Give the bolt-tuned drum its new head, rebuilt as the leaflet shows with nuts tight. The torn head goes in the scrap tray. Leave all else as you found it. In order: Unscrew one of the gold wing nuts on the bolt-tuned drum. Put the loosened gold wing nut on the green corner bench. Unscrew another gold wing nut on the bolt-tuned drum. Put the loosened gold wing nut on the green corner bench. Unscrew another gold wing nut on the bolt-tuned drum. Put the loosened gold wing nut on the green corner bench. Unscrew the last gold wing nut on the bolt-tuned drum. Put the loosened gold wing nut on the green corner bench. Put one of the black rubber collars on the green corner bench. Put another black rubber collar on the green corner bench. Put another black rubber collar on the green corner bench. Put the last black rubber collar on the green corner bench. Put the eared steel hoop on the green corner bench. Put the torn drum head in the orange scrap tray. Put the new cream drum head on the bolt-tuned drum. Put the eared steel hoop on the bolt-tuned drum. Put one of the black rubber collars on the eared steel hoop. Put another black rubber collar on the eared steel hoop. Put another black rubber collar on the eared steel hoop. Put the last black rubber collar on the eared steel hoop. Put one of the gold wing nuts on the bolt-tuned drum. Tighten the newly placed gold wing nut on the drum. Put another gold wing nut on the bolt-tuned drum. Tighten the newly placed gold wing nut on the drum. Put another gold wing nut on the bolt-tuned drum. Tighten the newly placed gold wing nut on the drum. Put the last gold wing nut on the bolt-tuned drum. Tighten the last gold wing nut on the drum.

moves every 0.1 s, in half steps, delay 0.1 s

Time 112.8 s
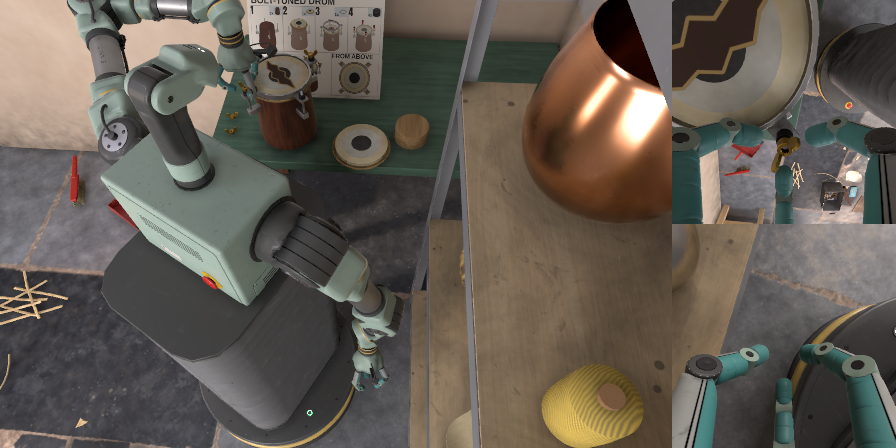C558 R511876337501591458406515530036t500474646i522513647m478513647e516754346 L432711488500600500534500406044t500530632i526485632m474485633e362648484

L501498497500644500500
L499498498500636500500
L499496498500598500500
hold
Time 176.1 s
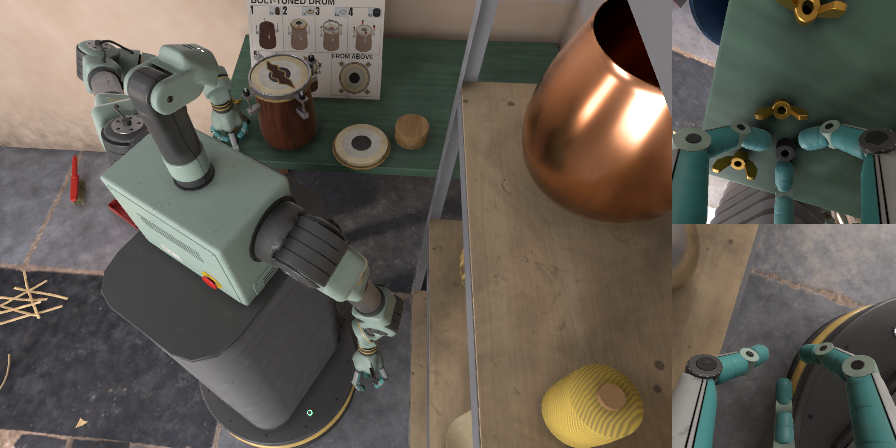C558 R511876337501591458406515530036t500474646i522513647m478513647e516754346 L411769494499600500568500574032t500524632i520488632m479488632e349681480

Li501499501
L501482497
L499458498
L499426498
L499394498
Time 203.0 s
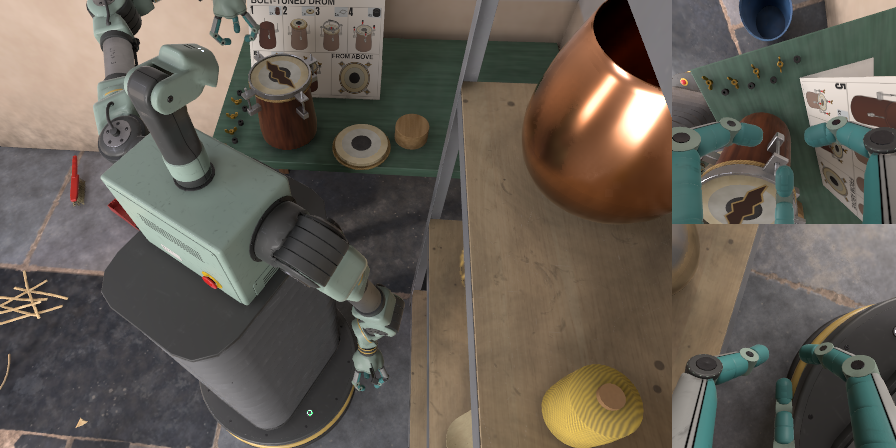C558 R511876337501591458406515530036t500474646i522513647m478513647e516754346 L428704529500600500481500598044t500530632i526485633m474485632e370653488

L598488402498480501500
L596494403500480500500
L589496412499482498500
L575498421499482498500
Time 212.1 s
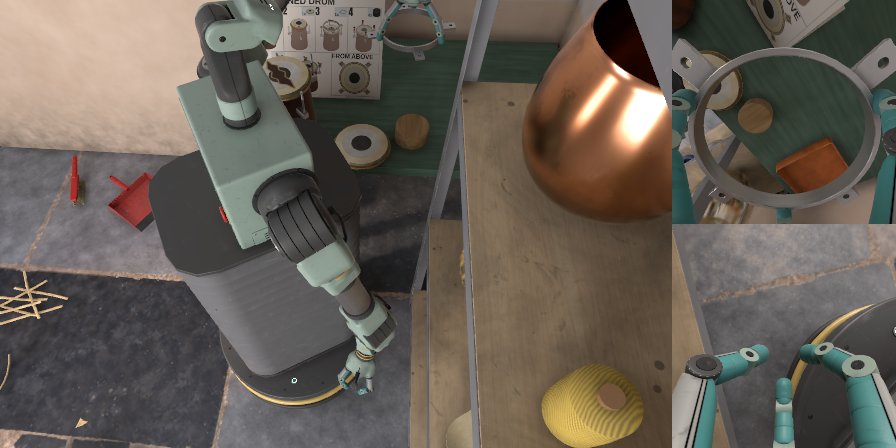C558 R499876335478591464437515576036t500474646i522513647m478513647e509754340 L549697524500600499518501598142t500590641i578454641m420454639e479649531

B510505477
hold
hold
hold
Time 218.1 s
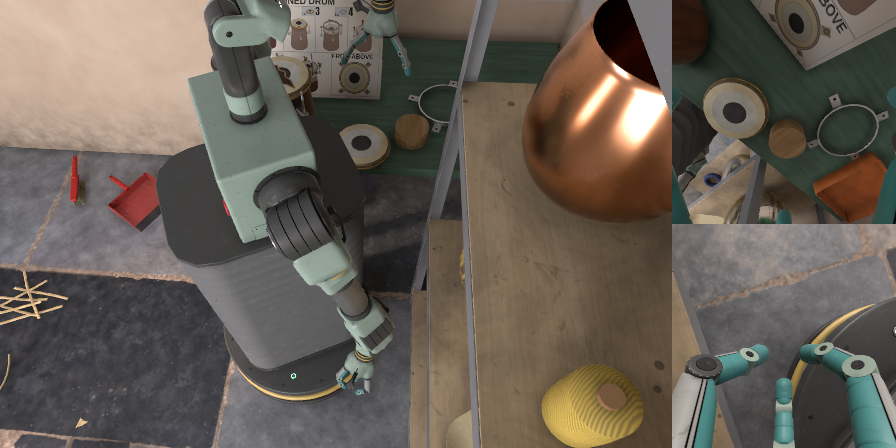C558 R498876335477591465440515579036t500474646i522513647m478513647e509754339 L519709515501600500531500595142t500602633i588449634m412449634e456659545

L413426453
L423440458
L434456465
L458474477
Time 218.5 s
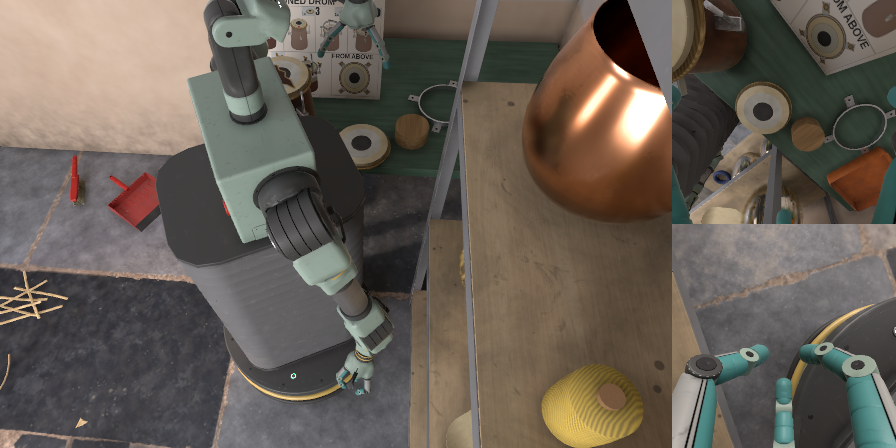C558 R498876335477591465440515579036t500474646i522513647m478513647e509754339 L505698507500600500531500595142t500602633i588449634m412449634e448655545

hold
hold
hold
hold
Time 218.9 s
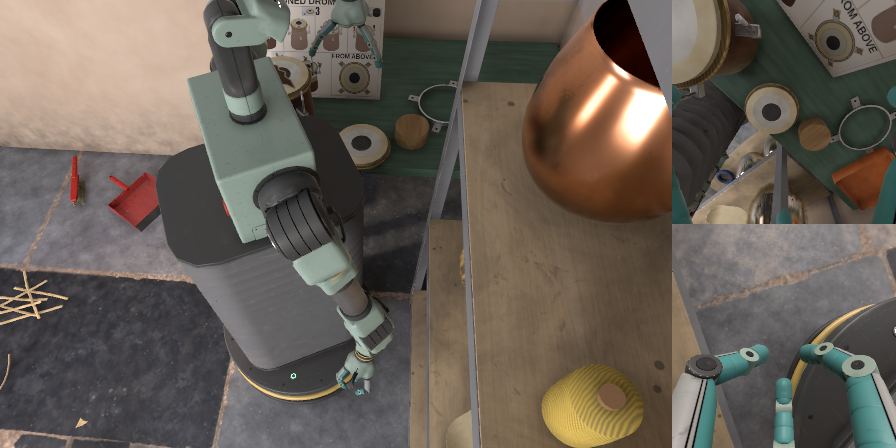C558 R498876335477591465440515579036t500474646i522513647m478513647e509754340 L503697506500600500531500595142t500602633i588449634m412449634e447655545

hold
B498499504
B493498517
B487496536
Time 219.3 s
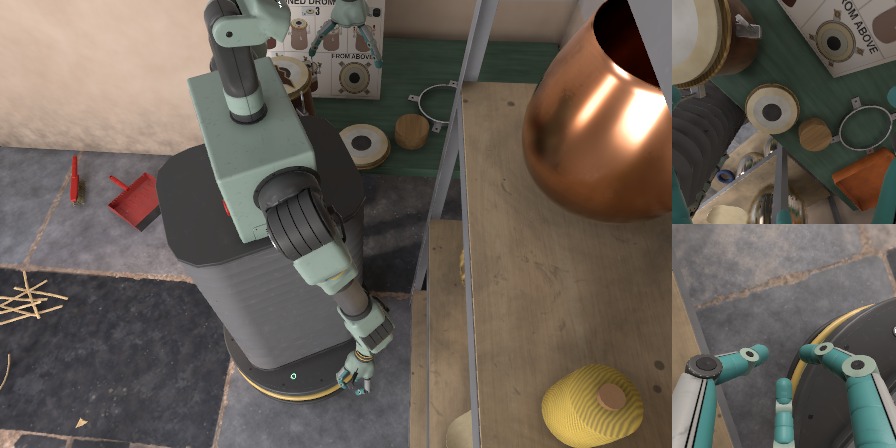C558 R499876335477591465439515578036t500474646i522513647m478513647e509754340 L501697507499600499529501596142t500602633i588449634m412449634e444655544

B480493553
B475491564
B473491569
B475492567
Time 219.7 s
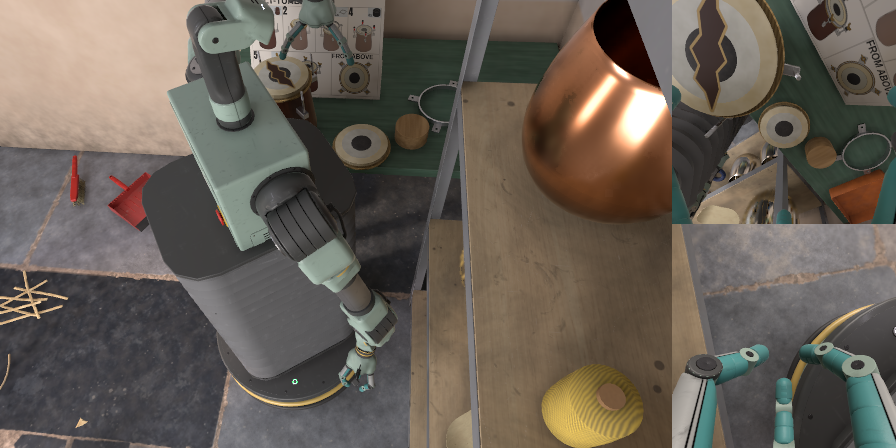C558 R501876338484591462427515567036t500474646i522513647m478513647e511754344 L474697507500600500513500599142t500602633i588449634m412449634e413655535

B478492558
B484494543
B491497524
hold
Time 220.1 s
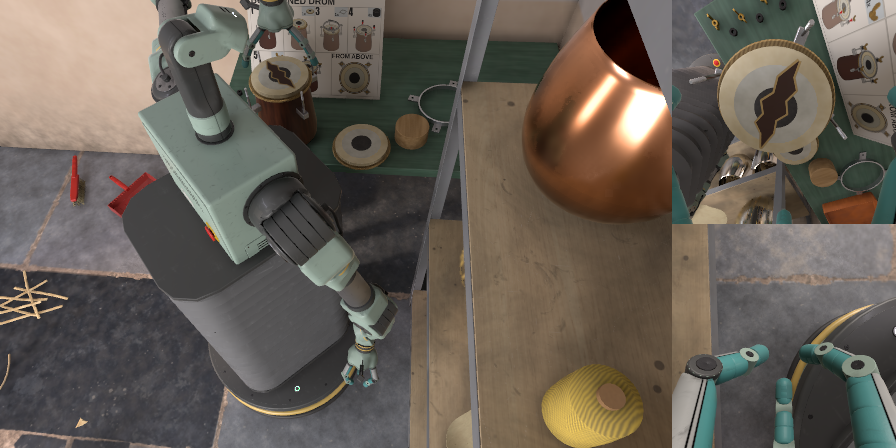C558 R503876340489591460419515557036t500474646i522513647m478513647e512754348 L456697504500600500500500600142t500602633i588449634m412449634e391655525

hold
hold
hold
hold
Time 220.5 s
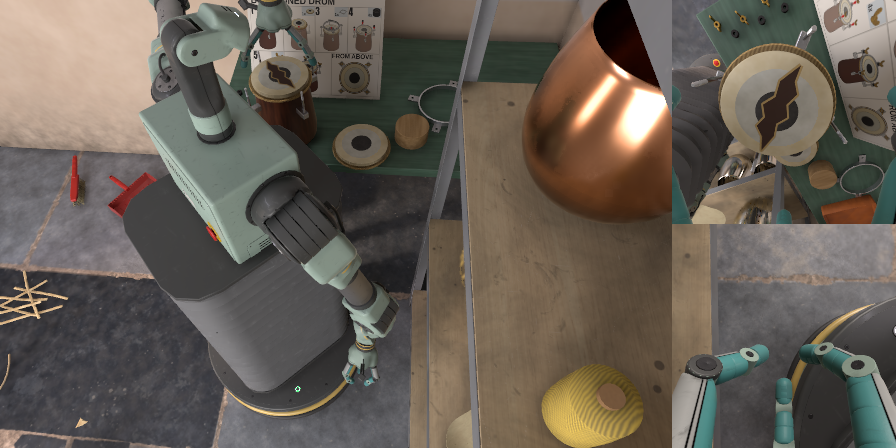C558 R504876340489591460419515557036t500474646i522513647m478513647e512754348 L456697505500600499500501600142t500602633i588449634m412449634e391655525

hold
hold
hold
L497518497500480500500
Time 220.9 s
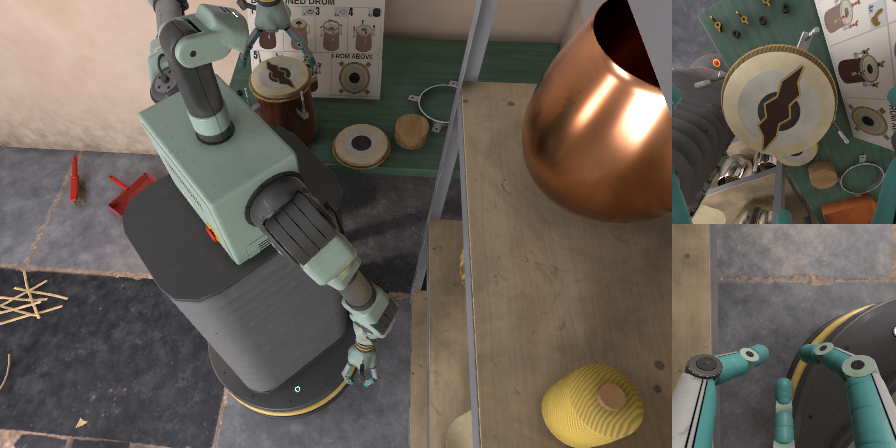C558 R503876340489591460419515557036t500474646i522513647m478513647e512754348 L456697505500600499500501600142t500602633i588449634m412449634e391655525

L492538495500462500500
L486558492500442500500
L486564492500438500500
L490558495500454500500
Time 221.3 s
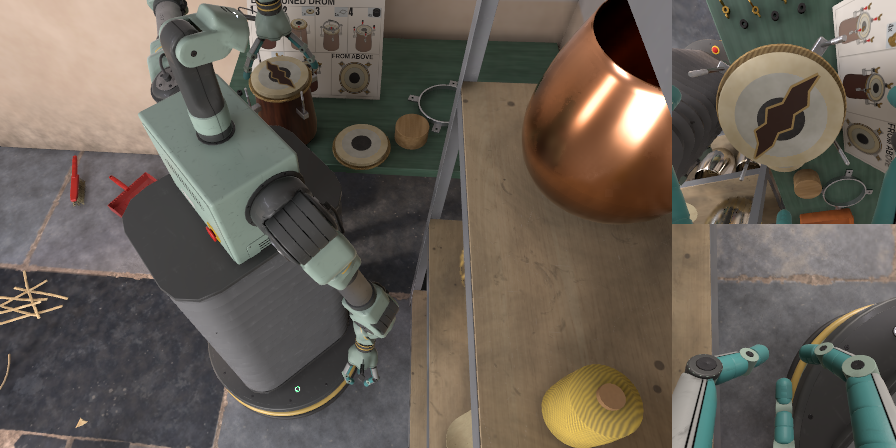C558 R503876340489591460419515557036t500474646i522513647m478513647e512754348 L454706504500600499472501596142t500602633i588449634m412449634e389660525

L494546496500474500500
L499524498
hold
hold
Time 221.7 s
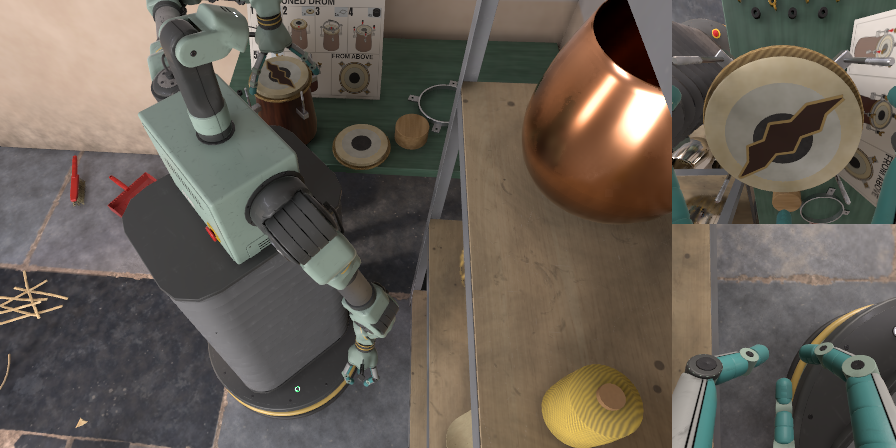C558 R503876340489591460419515557036t500474646i522513647m478513647e512754348 L454712504500600499461501592142t500602633i588449634m412449634e388663525

L499498496
hold
L499500496
L499508496
L499520496
L499528496
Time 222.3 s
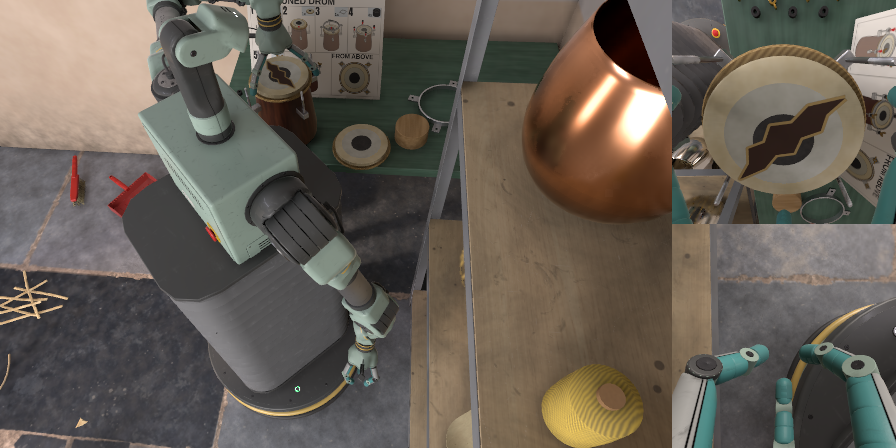C558 R504876340489591460419515557036t500474646i522513647m478513647e512754348 L453714504500600499462501592142t500602633i588449634m412449634e387664525

L499530496502502499500
L499520496
hold
hold
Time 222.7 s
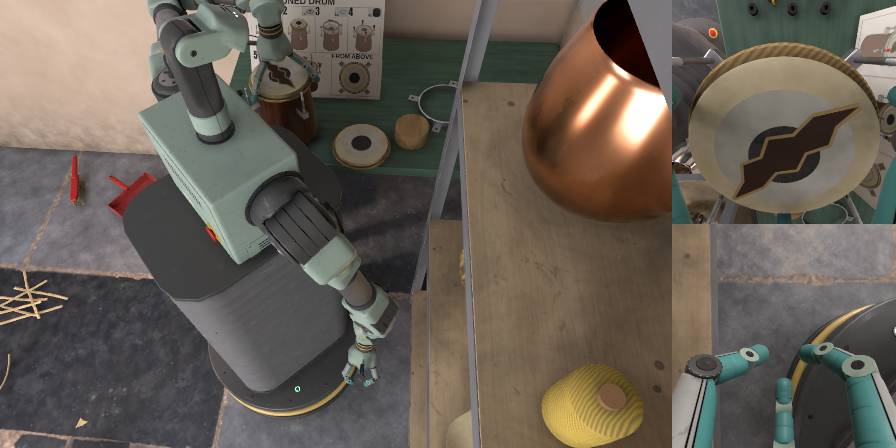C558 R503876340489591460419515557036t500474646i522513647m478513647e512754348 L453718504500600500462500593142t500602633i588449634m412449634e387666525

hold
Lt500496504i496502503m504502503
Lt500495504
Lt500494504i496502503m504502503
Lt500493504i495503504m505503504
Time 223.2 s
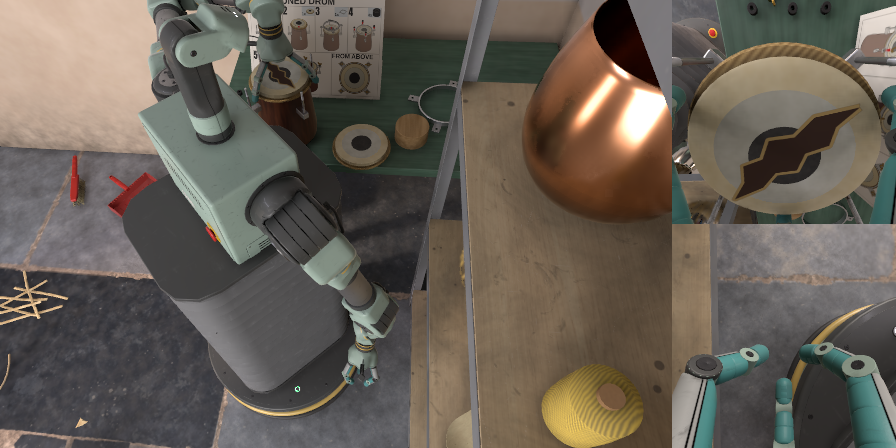C558 R503876340489591460419515557036t500474646i522513647m478513647e512754348 L453718504500600500462500593142t500597637i585451636m415451636e387666525

Li495503504m505503504
Lm505503504
Lt500502499i499500500m501501501
Lt500496502i493504504m508505505
Lt500489505i484509508m517510508
Lt500484507i478513510m523513510
Li479512509
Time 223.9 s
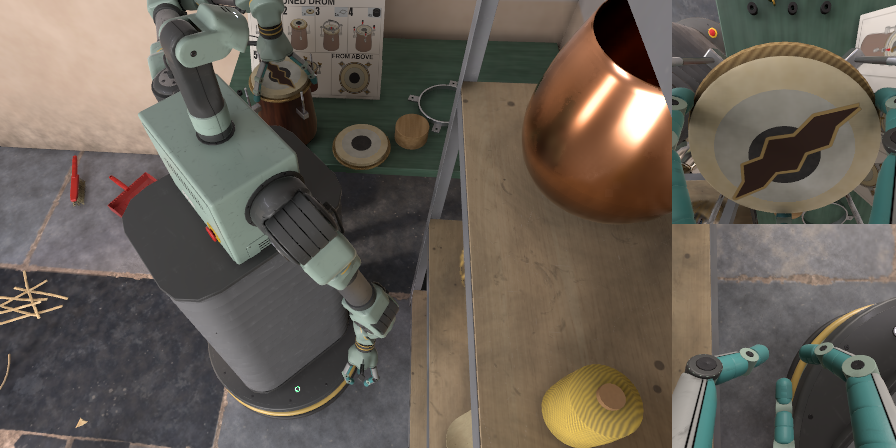C558 R504876340489591460419515557036t500474646i522513647m478513647e512754348 L453718504500600500462500593142t500593639i580454640m419453639e387666525

Lt500485506
hold
Lm521513509
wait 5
L499496498
L499490498
L499484498
L499476498t500485506i481512508m520513509
L499474498
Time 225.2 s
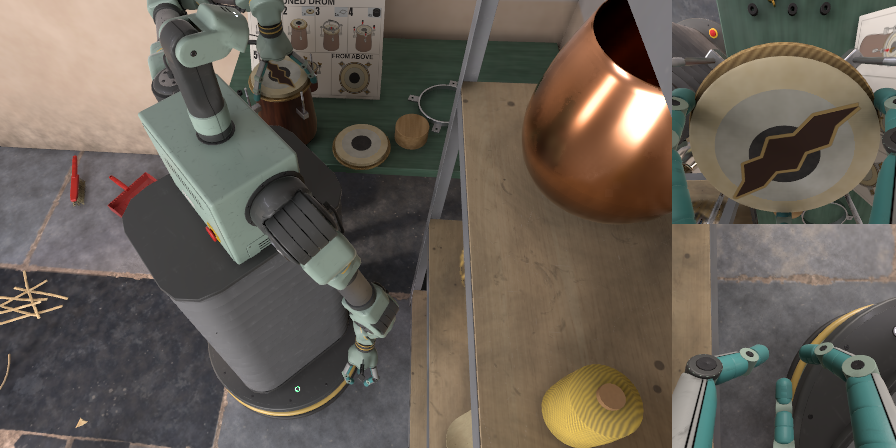C558 R503876340489591460419515557036t500474646i522513647m478513647e512754348 L453716504500600500462500593142t500593639i580454640m419453639e387665525

L499470498
L499468496
L500466496
L499468496
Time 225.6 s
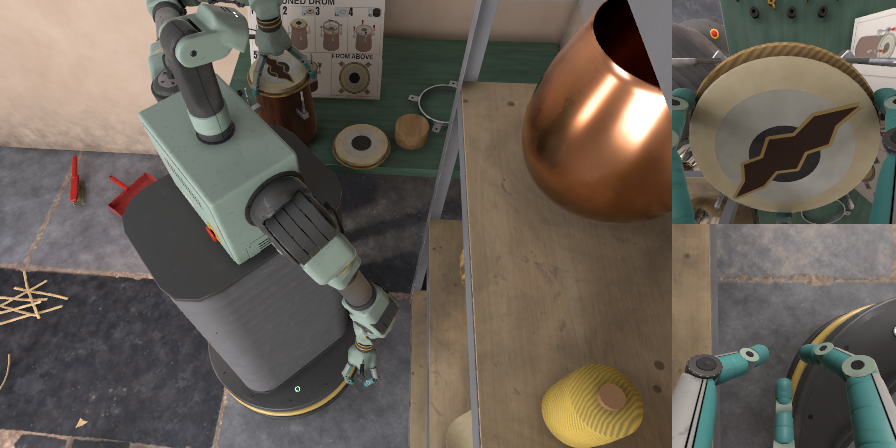C558 R503876340489591460419515557036t500474646i522513647m478513647e512754348 L453712504500600500462500593142t500593639i580454640m419453639e387663525

L499472498
L499480498
hold
hold
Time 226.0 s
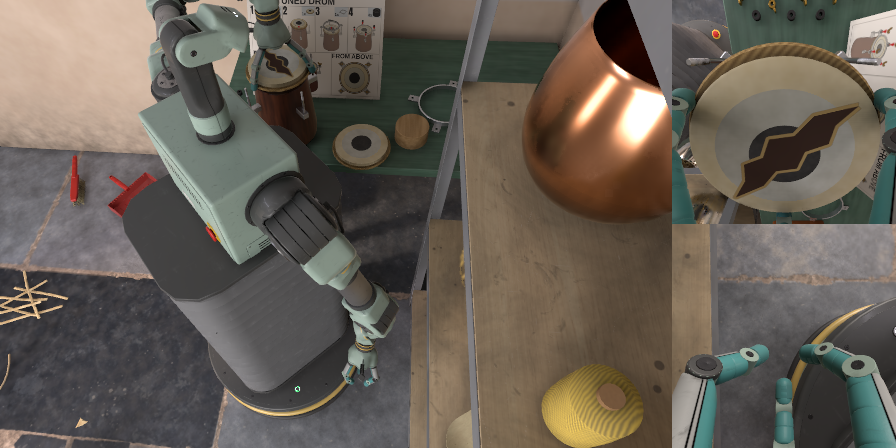C558 R504876340489591460419515557036t500474646i522513647m478513647e512754348 L453708504500600500462500593142t500593639i580454640m419453639e388662525

hold
L502478506t500484507i482513508
L504458518
L512444545
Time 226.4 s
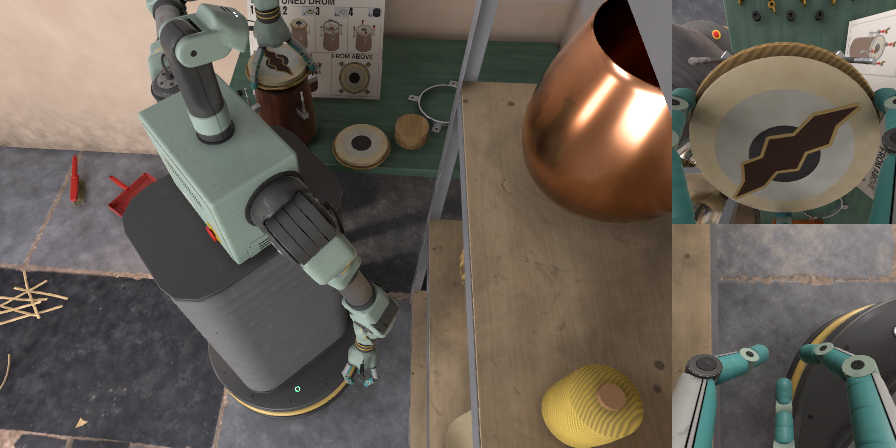C558 R503876340489591460419515557036t500474646i522513647m478513647e512754348 L454705505500600500462500593142t500593640i580454640m419453640e388661525

L520444572
L526450595
L530456604m519513508
L530464604501500502500
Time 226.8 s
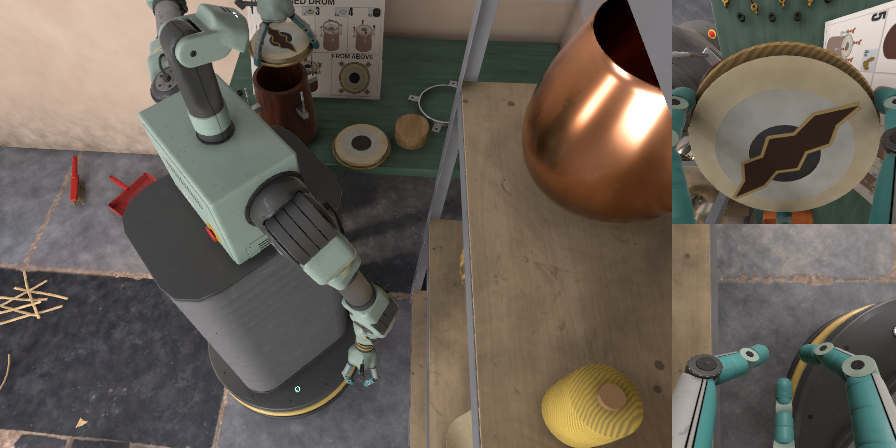C558 R503876340489591460419515557036t500474646i522513647m478513647e512754348 L458696520500600499462501593142t500593640i580455640m419454640e390656525

L528476598
L523498579
L514518557
L507520531502500499500
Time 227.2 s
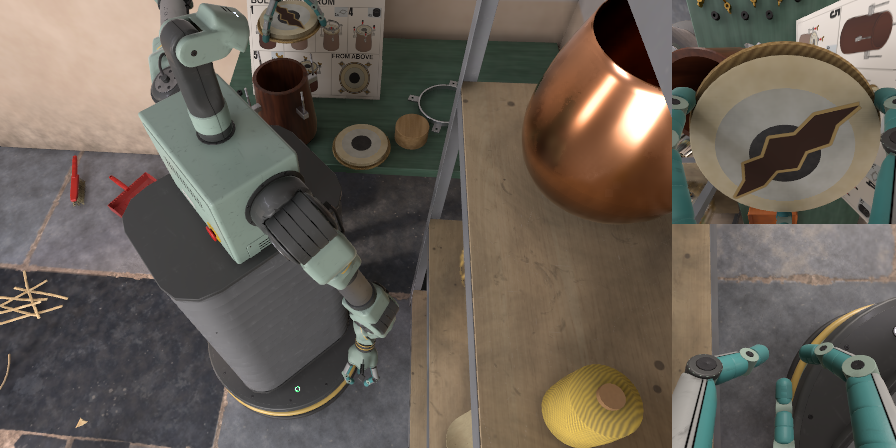C558 R504876340489591460419515557036t500474646i522513647m478513647e512754348 L462695535499600499462501593142t500593640i580455640m419454640e395654526

L502510512
hold
Lt500482507m518513508
hold
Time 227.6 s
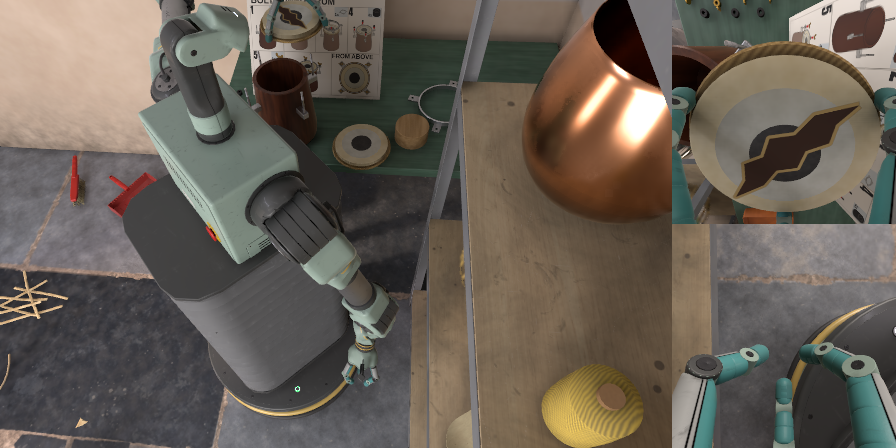C558 R503876340489591460419515557036t500474646i522513647m478513647e512754348 L462697537500600499462501593142t500593640i580455640m419454640e395655526

hold
hold
B501500498
B503501490
B506502479
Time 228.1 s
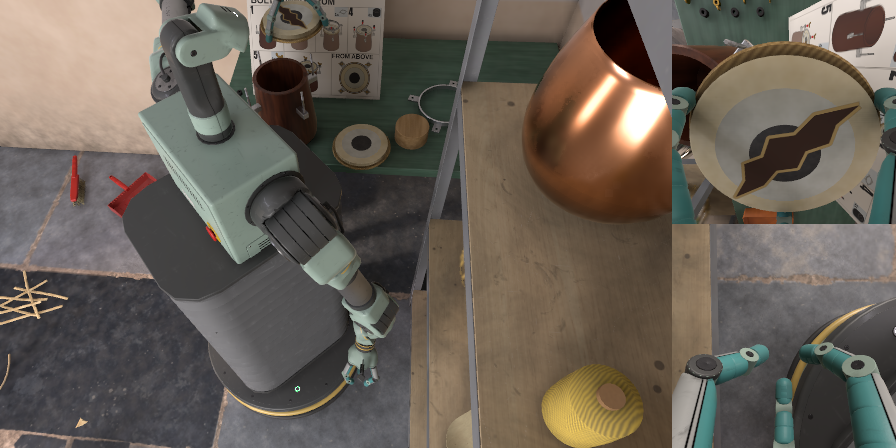C558 R503876340489591460420515558036t500474646i522513647m478513647e512754347 L464697537500600499463500593142t500593640i580455640m419454640e397655526

B509503467
B513503457
Li482512508m517514508 B516504447
B518505437
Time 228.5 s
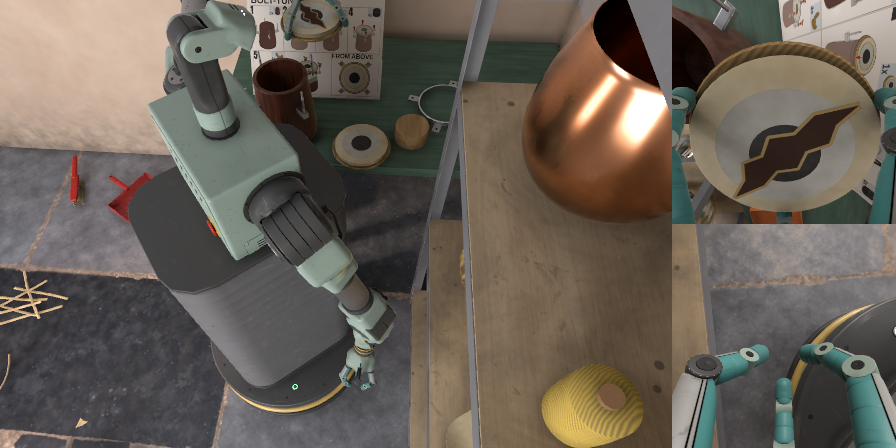C558 R500876337484591461427515566036t500474646i522513647m478513647e510754343 L483697537500600499474501596142t500593640i580455640m419454640e416655534

B520505429
B522505423
B524506419
B525506415
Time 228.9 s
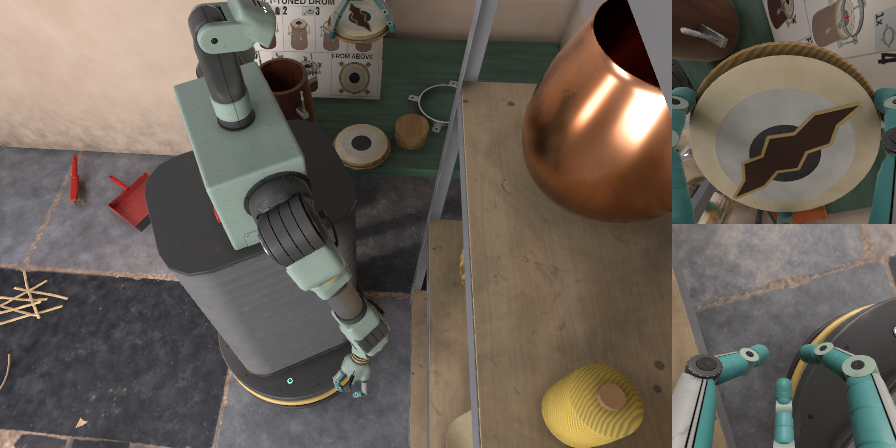C558 R494876332476591466442515580036t500474646i522513647m478513647e505754336 L519697531499600500494500600142t500593639i580455640m419454640e452655542

B526506414
B525506414
B525506416
B524505419
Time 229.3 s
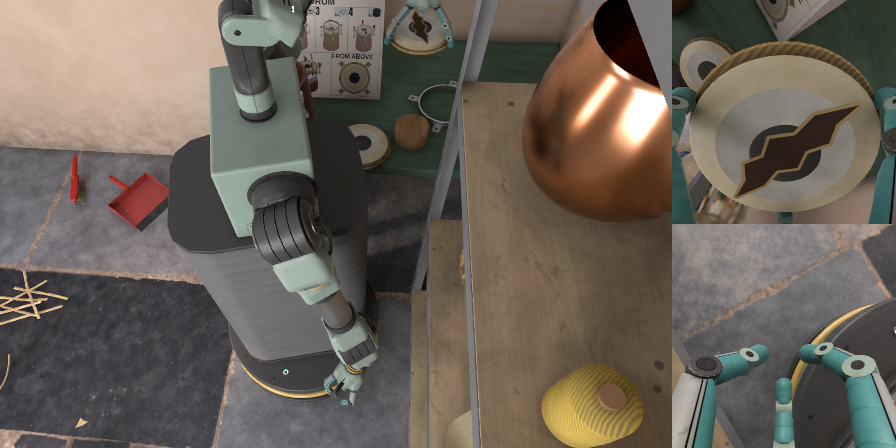C558 R486876328469591472463515591036t500474646i522513647m478513647e497754329 L558697516499600500518501598142t500593639i580455640m419454640e495655542

B522505424
B520505431
B518505439
B515504448
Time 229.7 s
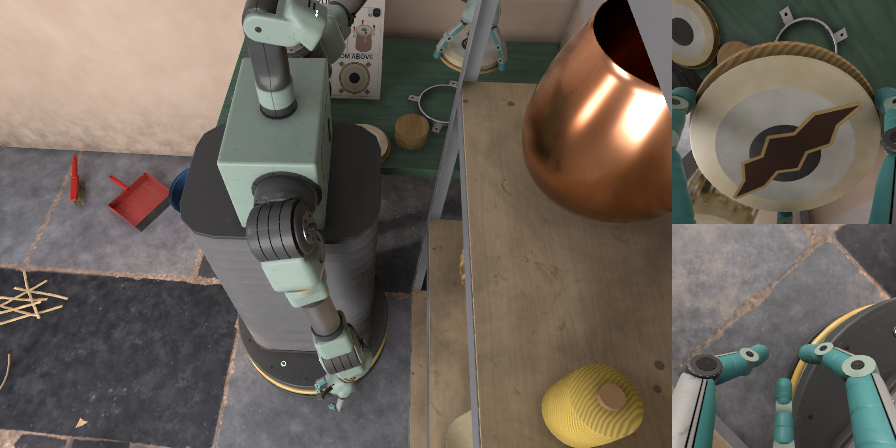C558 R479876326464591479481515597036t500474646i522513647m478513647e490754325 L586697496499600500537500593142t500593639i580455640m419454639e530655535

B512503458
Li483512508m517513508 B509503469
L495496498 B506502481
hold
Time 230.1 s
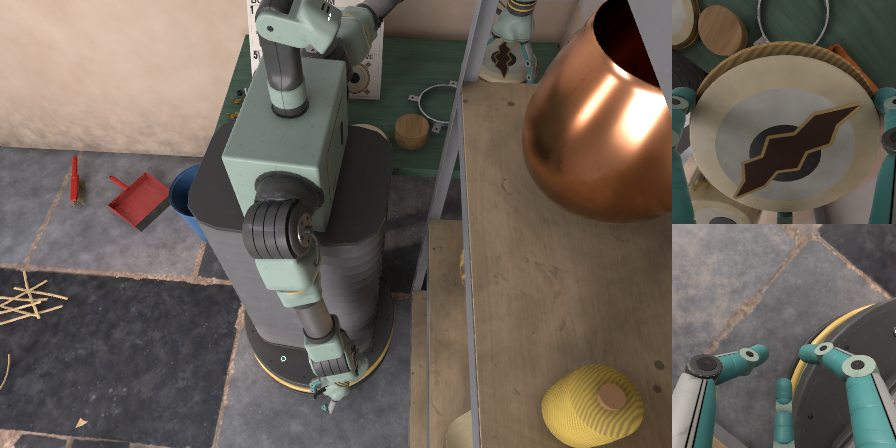C558 R475876326462591482491515598036t500474646i522513647m478513647e486754324 L598697485499600500546500589142t500593640i580455640m419454639e545655529

hold
hold
hold
hold
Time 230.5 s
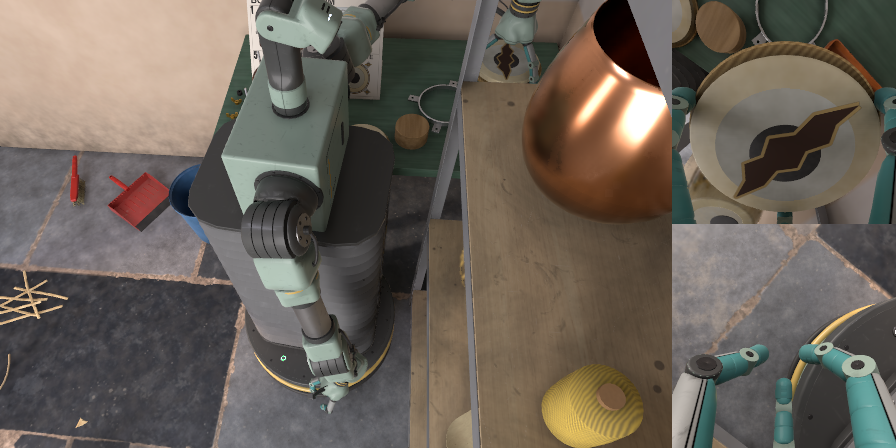C558 R475876326462591482491515598036t500474646i522513647m478513647e486754324 L598697485499600500546500589142t500593640i580455640m419454639e546655529

L502500499
L514514503
L532534507500498500500
L551564511500496500500
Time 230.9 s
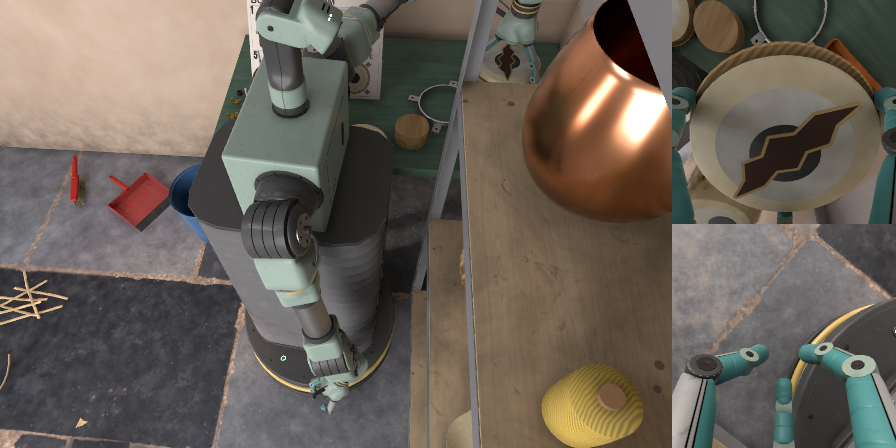C558 R475876326462591482491515598036t500474646i522513647m478513647e486754324 L600700486499600500546501589142t500593640i580455640m419454639e547656528

L564590513500494500500
L571606514499494498500
L574610515501494497500t500481507i484512507
L575610517501494497500
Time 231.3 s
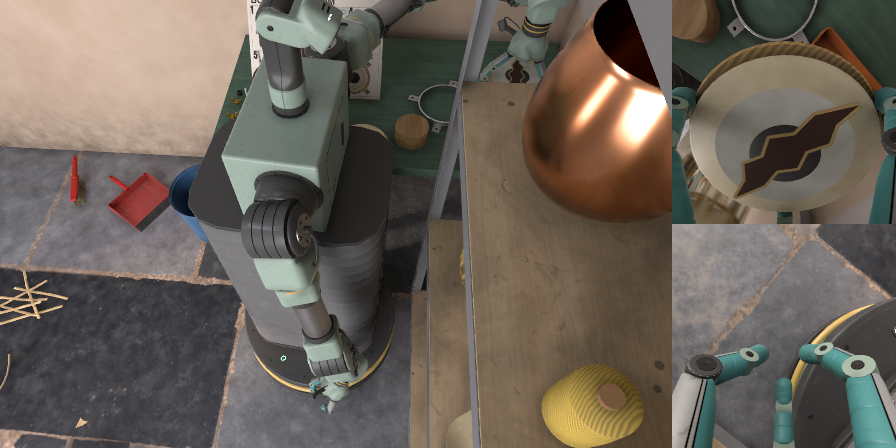C558 R475876326462591482491515598036t500474646i522513647m478513647e486754324 L612717488499600499542501591142t500593640i580455640m419454639e552664524

L575610517501494497500
L574610515501494497500
L571608514501494497500
L562602511
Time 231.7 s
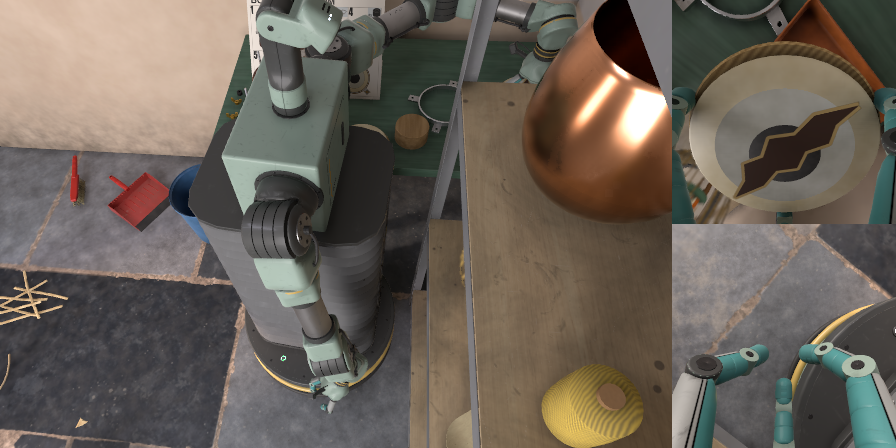C558 R475876326462591482491515598036t500474646i522513647m478513647e486754324 L626737492499600500539501592142t500593640i581455640m419454639e560673515

L548592510501496497500
L531576508499496498500
L517556505
L507532502
